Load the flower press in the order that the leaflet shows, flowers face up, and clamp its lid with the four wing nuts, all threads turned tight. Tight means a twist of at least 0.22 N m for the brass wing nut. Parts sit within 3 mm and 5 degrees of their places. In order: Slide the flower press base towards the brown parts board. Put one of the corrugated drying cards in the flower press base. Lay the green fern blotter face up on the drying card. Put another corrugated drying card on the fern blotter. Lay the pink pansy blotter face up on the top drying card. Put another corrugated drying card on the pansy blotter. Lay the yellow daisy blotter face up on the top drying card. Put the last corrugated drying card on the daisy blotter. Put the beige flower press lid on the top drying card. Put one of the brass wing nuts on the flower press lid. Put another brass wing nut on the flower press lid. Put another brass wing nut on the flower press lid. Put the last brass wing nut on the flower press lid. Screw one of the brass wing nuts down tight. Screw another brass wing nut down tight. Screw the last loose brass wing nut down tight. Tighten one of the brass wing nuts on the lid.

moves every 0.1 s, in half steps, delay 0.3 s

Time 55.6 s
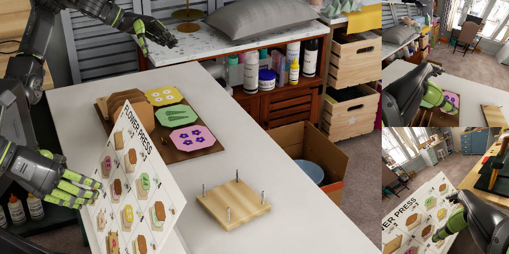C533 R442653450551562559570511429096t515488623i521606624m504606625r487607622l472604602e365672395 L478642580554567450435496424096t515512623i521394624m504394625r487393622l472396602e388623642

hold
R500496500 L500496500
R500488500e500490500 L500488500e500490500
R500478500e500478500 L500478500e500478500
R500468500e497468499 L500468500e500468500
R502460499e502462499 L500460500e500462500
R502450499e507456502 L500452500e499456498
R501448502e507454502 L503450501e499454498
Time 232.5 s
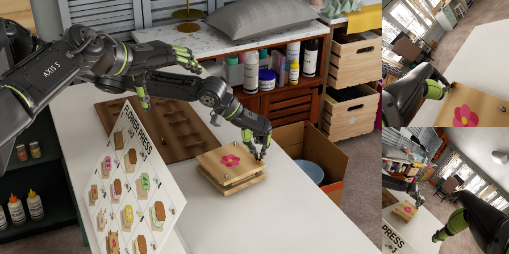C533 R490614468534590526573457553096t515488623i521606624m504607625r487607622l472605602e428583371 L545699525513599497402513515000t517460624i518447625m506455563r490457556l478459551e445654562

L498502501
L498502501
L499504503
hold
hold
L498502501
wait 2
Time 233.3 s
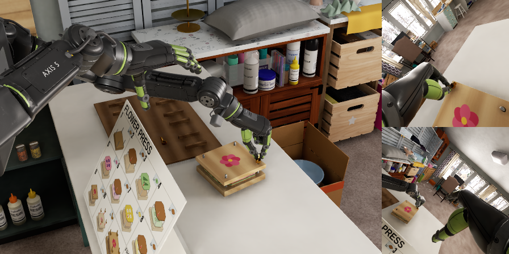C533 R489614468534590526573457554096t515488623i521606624m504607625r487607622l472605602e429583371 L545700525513599497402513515000t516460624i518448625m506455563r490457556l478459551e445654562

L496500501
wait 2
L500498500
L499496498
L499496498
L501494496
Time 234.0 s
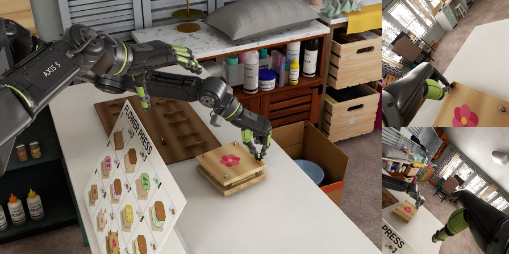C533 R490614468534590526573457554096t515488623i521606624m504607625r487607622l472605602e429583371 L545700525513599497402513515000t516460624i518448625m506455563r490457556l478459551e445654562

L497494499
hold
L496498501
hold
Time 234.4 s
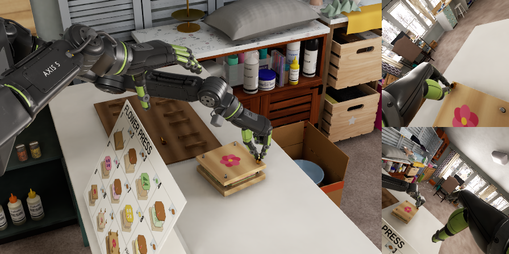C533 R490614468534590526573457554096t515488623i521606624m504607625r487607622l472605602e429583371 L545699524512599497402513515000t516460624i518448625m506455563r490457556l478459551e445654561

L496500501
L498502501
L498504501
hold
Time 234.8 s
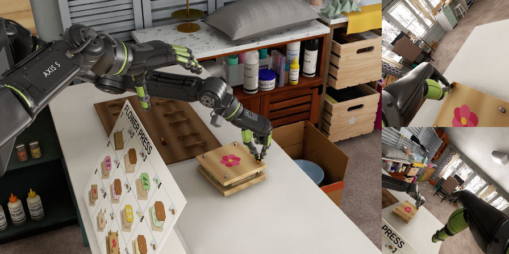C533 R490614468534590526573457553096t515488623i521606624m504607625r487607622l472605602e428583371 L545699524513599497402513515000t516460624i517448625m506455563r490457556l478459551e445654561

hold
hold
hold
L496502501
hold
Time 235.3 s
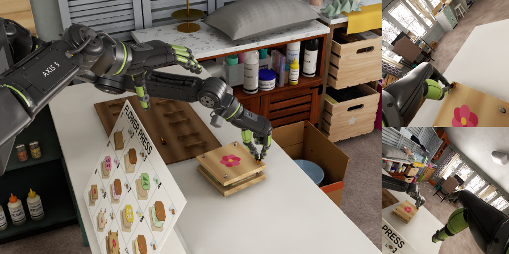C533 R490614468534590526573457554096t515488623i521606624m504607625r487607622l472605602e429583371 L545700524513599497402513515000t516460624i518448625m506455563r490457556l478459551e445654561

hold
L496500501
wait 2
L498502501
L497500499
L495498497
L496498499
L496498501
L496500501
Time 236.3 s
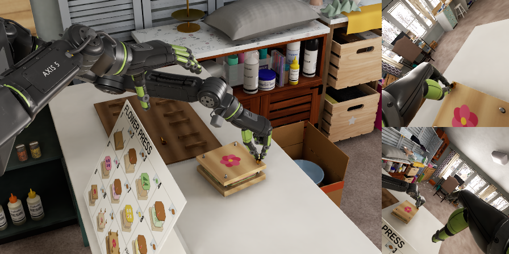C533 R489614468534590526573457554096t515488623i521606624m504607625r487607622l472605602e428583371 L545699524513599497402513515000t516460624i517447625m506455563r490457556l478459551e445654561

hold
L496502501
L497502499
L495500497
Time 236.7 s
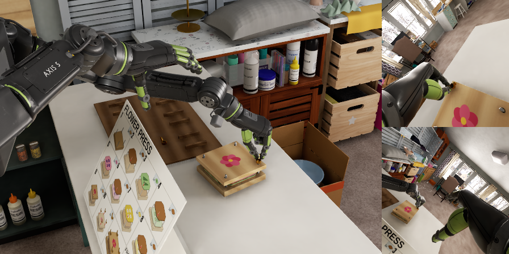C533 R489614468534590526573457553096t515488623i521606624m504607625r487607622l472605602e428583371 L545700524513599497402513515000t516460624i517447625m506455563r490457556l478459551e445654561

L494498500
L496498501
L497500503
hold
L498502501
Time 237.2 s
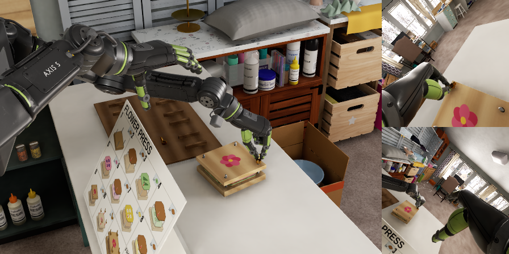C533 R490614468534590526573457554096t515488623i521606624m504607625r487607622l472605602e428583371 L545700524513599497402513515000t516459624i517447625m506455563r490457556l478459551e444655562

L496502501
L494498500
hold
L498500501
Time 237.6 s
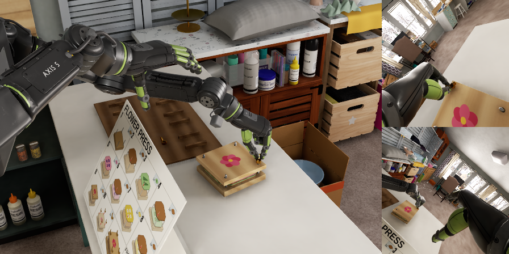C533 R489614468534590526573457554096t515488623i521606624m504607625r487607622l472605602e428583371 L545700524513599497402513515000t516459624i517447625m506455563r490457556l478459551e444655561

hold
L498500501
hold
L496498501
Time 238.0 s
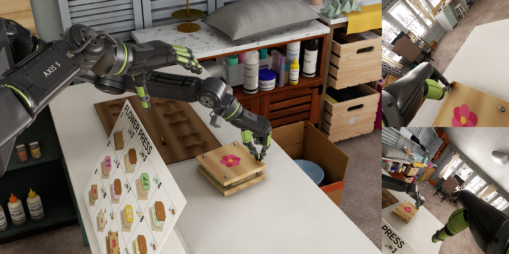C533 R489614468534590526573457554096t515488623i521606624m504607625r487607622l472605602e428583371 L544700524513599497402513515000t516459624i517447626m506455563r490457556l478459551e444655562

L492498503
L496498499
L500498500
hold
L498500501
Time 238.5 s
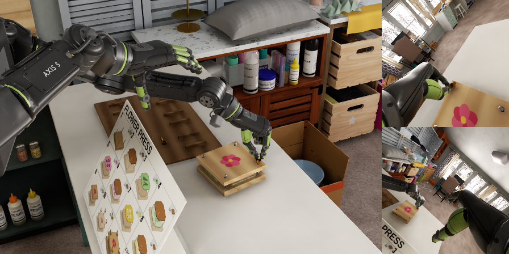C533 R490614468534590526573457554096t515488623i521606624m504607625r487607622l472605602e428583371 L544700524513599497402513515000t516459624i517446626m506455563r490457556l478459551e444655562

hold
hold
L496500499
L495498504
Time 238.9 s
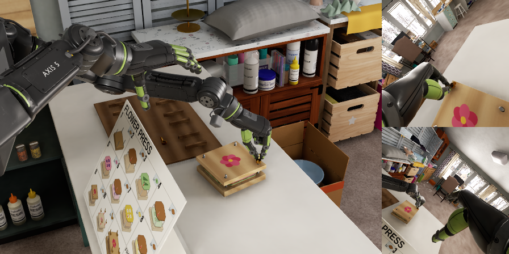C533 R489614468534590526573457554096t515488623i521606624m504607625r487607622l472605602e428583371 L545700524513599497402513515000t516459624i517447626m506455563r490457556l478459551e444655561

L495498504
L496498501
L496500499
L498500501
L498502501
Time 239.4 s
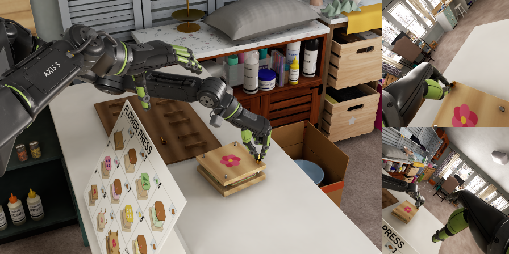C533 R490614468534590526573457554096t515488623i521606624m504607625r487607622l472605602e428583371 L544700524513599497402513515000t517459624i517447626m506455563r490457556l478459551e444655562

hold
L497500503
L497498503
hold
L497500503
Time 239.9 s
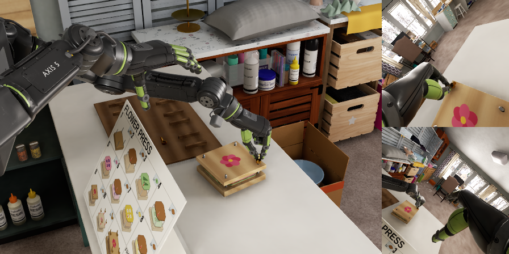C533 R489614468534590526573457553096t515488623i521606624m504607625r487607622l472605602e428583371 L544700524513599497402513515000t516459624i517447626m506455563r490457556l478459551e444655562

hold
L499502503
hold
L497500505
L497498505
L499498504
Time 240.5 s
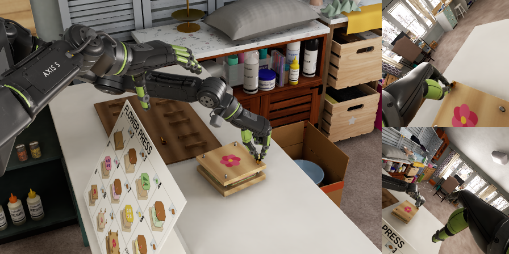C533 R489614468534590526573457554096t515488623i521606624m504607625r487607622l472605602e428583371 L545700524513599497402513515000t517459624i517447625m506455563r490457556l478459551e444655561

hold
L499500503
hold
L499498504
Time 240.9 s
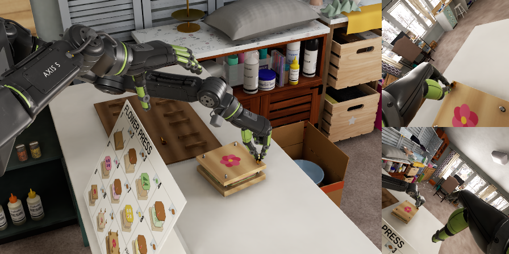C533 R489614468534590526573457553096t515488623i521606624m504607625r487607622l472605602e428583371 L545700524513599497402513515000t517460624i517447625m506455563r490457556l478459551e444655561

L499496504
hold
L499496503
L499498503
Lt502488496
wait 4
Lt502486495
hold
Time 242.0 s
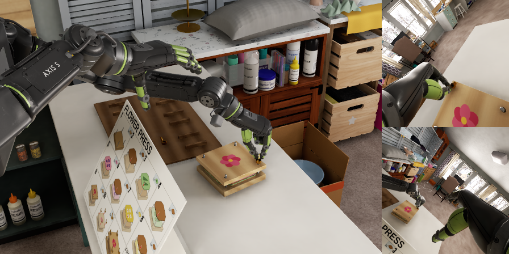C533 R490614468534590526573457553096t515488623i521606624m504607625r487607622l472605602e429583371 L545699524513599497402513515000t517461625i518447626m506455563r490457556l478459551e445654561

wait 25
Lt501492498i501508497
Lt500499500i500501500
Lt500502500i500498500
Lt500504500i500496500
Lt500508499i499492499m500501502r500501501l500501501
Lt499510500i498489500m500500502r500503503l501503503
Lt499507500i498492500m500501507r500502506l500501504
Lt499503500m500501504l500501503
Lm500502505r500500503l500499504
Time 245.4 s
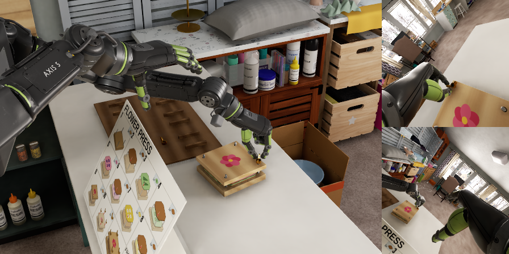C533 R490614468534590526573457554096t515488623i521606624m504607625r487607622l472605602e429583371 L545700525513599497402513515006t516468624i517439625m506456564r490459557l478460552e445654561

Lm500501504r500500502
L498494501r500500502l500500503
L498486501m500500502r500500502
L497476499m500499502r500500502
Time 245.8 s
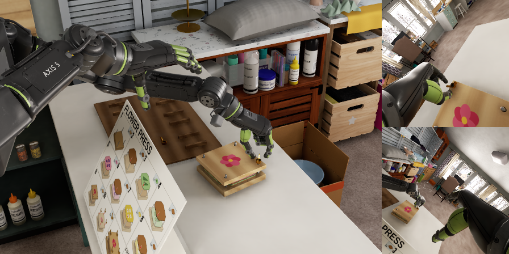C533 R490614468534590526573457554096t515488623i521606624m504607625r487607622l472605602e428583371 L545700525513599497402513515010t516471624i516435625m507458571r490460563l478460557e445654561

L496470501r500500502l501500501
L492472503
L484482510500504500500m500499501
L468488519500508500500
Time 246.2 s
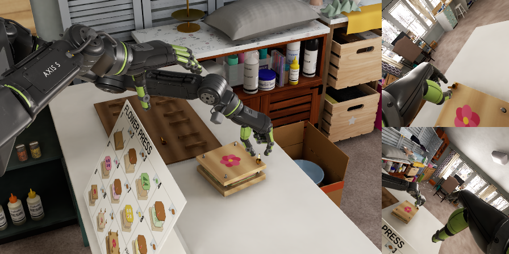C533 R490614468534590526573457553096t515488623i521606624m504607625r487607622l472605602e428583371 L545696524513599497402513515010t516471624i516435625m507457573r490460565l478461559e445653562

L444488534500512500500
L423488541498516501500
L408492546499518503500
L401496544499520503500
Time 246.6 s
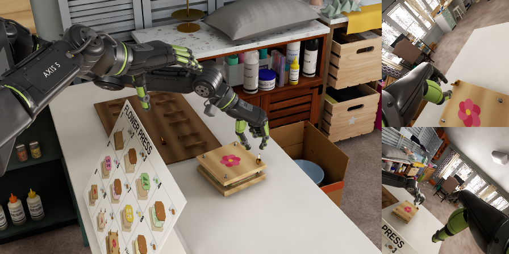C533 R490614468534590526573457553096t515488623i521606624m504607625r487607622l472605602e428583371 L538692528513599497403514521010t516471624i516435625m507456574r490460566l479460559e440655571

L396498537501520502500
L395500531501520502500
L393500526499520503500e423488572
L391500520499520503500
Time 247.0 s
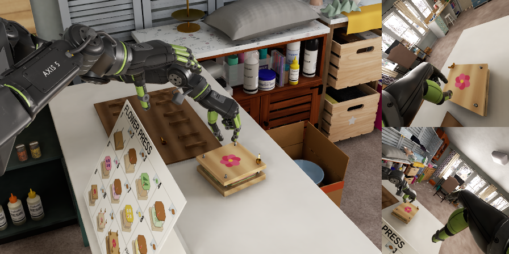C533 R489614468534590526573457554096t515488623i521606624m504607625r487607622l472605602e428583371 L515691538513599495407513535010t515471624i516435625m507456574r490460566l479460559e425659589

L389500516499520503500
L389500510499520503500
L390498506501518502500
L393500502500516500500
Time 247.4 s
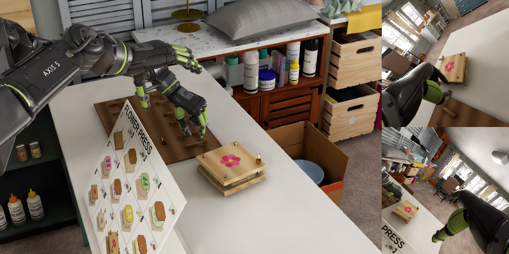C533 R489614468534590526573457554096t515488623i521606624m504607625r487607622l472605602e429583371 L495692542512599494413513547010t515471624i516435625m507456574r490460566l479460559e408656603

L398508499498516501500
L413522498499514503500
L440540497501510502500
L465550497501506502500
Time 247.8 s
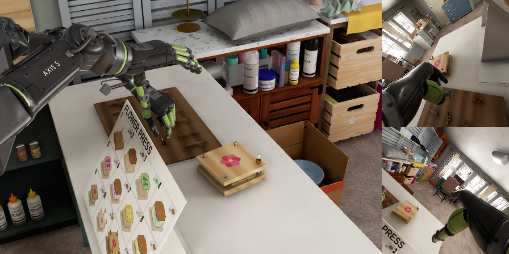C533 R489614468534590526573457554096t515488623i521606624m504607625r487607622l472605602e429583371 L470693543511599492420513558010t515471624i516435625m507456574r490460566l479460559e392648613

L482544498
L494530500
L498514501
hold
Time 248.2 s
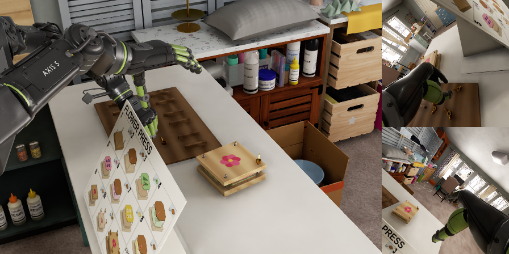C533 R490614468534590526573457554096t515488623i521606624m504607625r487607622l472605602e429583371 L464702543510599492422512561010t515471624i516435625m507456574r490460566l479460559e386647614

hold
hold
L499498498
hold
hold
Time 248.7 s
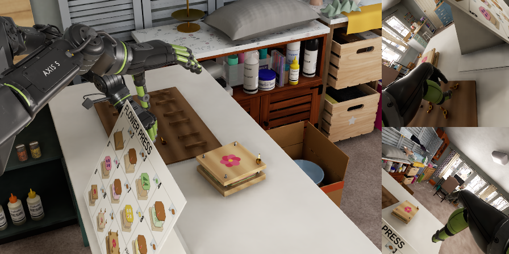C533 R489614468534590526573457554096t515488623i521606624m504607625r487607622l472605602e429583371 L464704543510599492422512561010t515471624i516435625m507456574r490460566l479460559e386648614

hold
L500502500499504498500t500497500i500504500
L502506499499510498500t500493498i500507498m500500499
L506514498500516500500t500497500i500503500m499500500
L508520497500520500500t500492498i501508498m500500499r500500499
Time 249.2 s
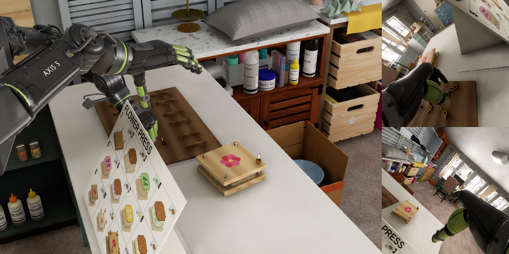C533 R489614468534590526573457554096t515488623i521606624m504607625r487607622l472605602e429583371 L464704543510599492423513562009t516471624i516436625m507456574r490460566l479460559e386648613

L506522498500518500500t500502501i500498501m500500501r500500501
L502520499500514500500t500494498i501507498m500500499r500500499
L499514498t499504501i499496501m500500501r500500501
L497508499
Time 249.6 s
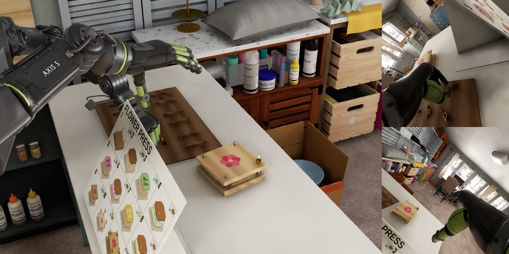C533 R490614468534590526573457554096t515488623i521606624m504607625r487607622l472605602e429583371 L466708542509599491430513571000t516464623i516443624m506456573r490460565l479460559e389649613

hold
Lt500502501
hold
hold
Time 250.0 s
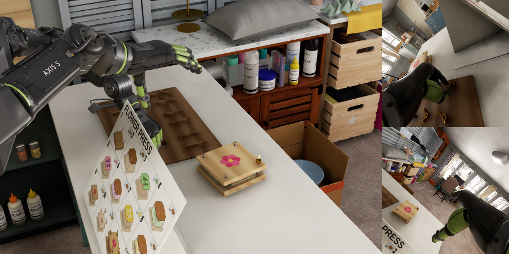C533 R489614468534590526573457554096t515488623i521606624m504607625r487607622l472605602e429583371 L466711542509599491434513574005t515468624i515439625m506456574r490460566l479460559e389650612

L500498500t500497500i500501500
L500500500503500501500t500494500i500503500
L499500498i500504500
Lt500495500i500504500
Lt500495500i500504500
Lt500495500i500504500
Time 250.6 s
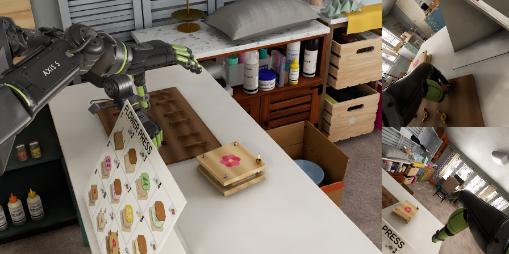C533 R490614468534590526573457554096t515488623i521606624m504607625r487607622l472605602e429583371 L466711542508599492434512574000t515463624i516442625m506456574r490460566l479460559e390650612

Lt500496500i500504500
Lt501496499i501503499r500500499
Lt501491496i501508496m500500498r500500498l500500499
Lt502486494i503513494m500500497r500500497l500500497
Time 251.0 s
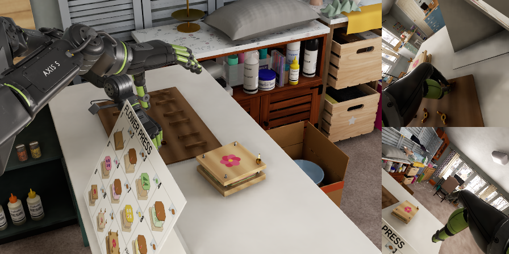C533 R489614468534590526573457554096t515488623i521606624m504607625r487607622l472605602e429583371 L466711542508599492434512574000t515460625i516445626m506456574r490460566l479460559e390650612

Lm500500497r500500497
Li502513495m500500497r500500497l501500498
Lm500500497r500500497l501499498
Lm500500497r500500497l501499498
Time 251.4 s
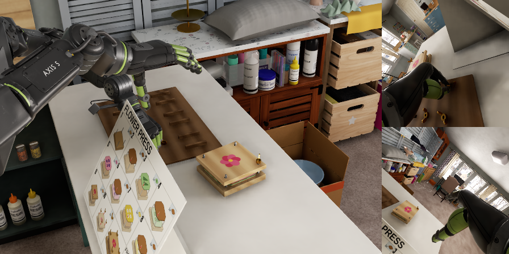C533 R490614468534590526573457554096t515488623i521606624m504607625r487607622l472605602e429583371 L466711542508599492434512574000t515458624i518445625m506456571r490460563l479460556e390650612

Lm500500497r500500497l500500498
Lm500500497r500500497l500500498
L498496501
L500488500m500500497r500499498l500499498
L502474499
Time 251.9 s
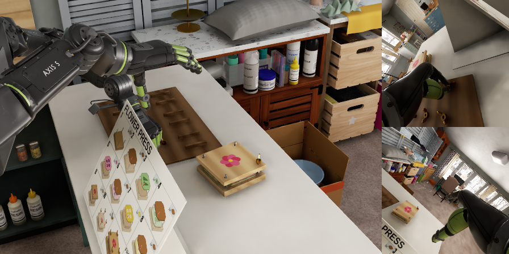C533 R489614468534590526573457554096t515488623i521606624m504607625r487607622l472605602e429583371 L466711542508599492434512574000t515458624i516445625m507456567r491460559l479460554e390650612

L506452500500498500500
L513432502500496500500m500499498r499499499l500499499
L527428504500492500500
L543434502498488501500
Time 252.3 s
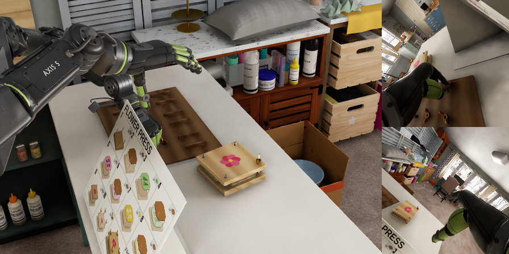C533 R490614468534590526573457554096t515488623i521606624m504607625r487607622l472605602e429583371 L467706542508599492433512574000t515458624i516445625m507456564r491459557l479459552e390648613

L563454500497482499500r500498499
L580474494499476498500
L588486485502472499500
L591492476502470499500
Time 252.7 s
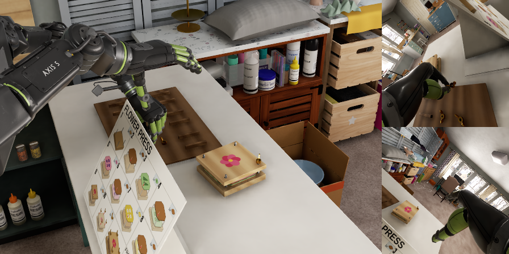C533 R489614468534590526573457554096t515488623i521606624m504607625r487607622l472605602e429583371 L474693543508599491428512569000t515458624i516445625m507455563r490459557l478458551e396647612

L587496464501470497500
L583498453501470497500e576530436
L578498442501470497500e576526430
L572498433501472497500
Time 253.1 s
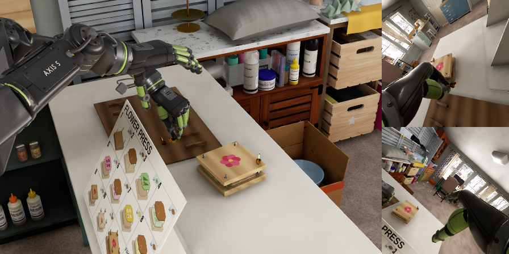C533 R490614468534590526573457554096t515488623i521606624m504607625r487607622l472605602e429583371 L493691540510599493416512552000t515458624i516445625m507455563r490457556l478458551e411656602

L565498425501472496500
L560498421501474496500
L549502426501478497500
L538506437501482497500
